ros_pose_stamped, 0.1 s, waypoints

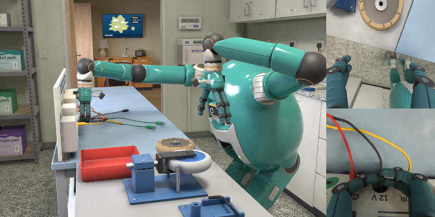R 690 -195 912, 10 -1 -100, 8 100 0, 5, tips 0 -12 128, 12 10 129, -12 10 130. L 361 278 1004, 0 0 -100, 0 -100 0, 126, tips 0 75 145, 12 -74 147, -12 -74 147. Base. Camera 979 1224 1260, -41 -89 -20, -91 42 -1
right_pose: {position: {x: 0.6903, y: -0.1946, z: 0.9123}, orientation: {x: 0.041, y: 0.998, z: -0.002, w: 0.048}}
right_gripper: {position: 0.0051}
right_thumb: {thumb_x: 0.0000, thumb_y: -0.0121, thumb_z: 0.1283}
right_index: {index_x: 0.0115, index_y: 0.0098, index_z: 0.1293}
right_middle: {middle_x: -0.0115, middle_y: 0.0104, middle_z: 0.1304}
left_pose: {position: {x: 0.3611, y: 0.2783, z: 1.0037}, orientation: {x: 1.000, y: 0.000, z: 0.000, w: 0.000}}
left_gripper: {position: 0.1261}
left_thumb: {thumb_x: 0.0000, thumb_y: 0.0751, thumb_z: 0.1454}
left_index: {index_x: 0.0115, index_y: -0.0740, index_z: 0.1466}
left_middle: {middle_x: -0.0115, middle_y: -0.0740, middle_z: 0.1466}
base: {forward: 0.0000, left: 0.0000, turn_left: 0.000}

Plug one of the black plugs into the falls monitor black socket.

right_pose: {position: {x: 0.6903, y: -0.1946, z: 0.9123}, orientation: {x: 0.043, y: 0.998, z: -0.002, w: 0.048}}
right_gripper: {position: 0.0029}
right_thumb: {thumb_x: 0.0000, thumb_y: -0.0151, thumb_z: 0.1284}
right_index: {index_x: 0.0115, index_y: 0.0137, index_z: 0.1294}
right_middle: {middle_x: -0.0115, middle_y: 0.0134, middle_z: 0.1296}
left_pose: {position: {x: 0.3620, y: 0.2781, z: 1.0037}, orientation: {x: 1.000, y: 0.000, z: 0.000, w: 0.000}}
base: {forward: 0.0002, left: 0.0005, turn_left: 0.000}
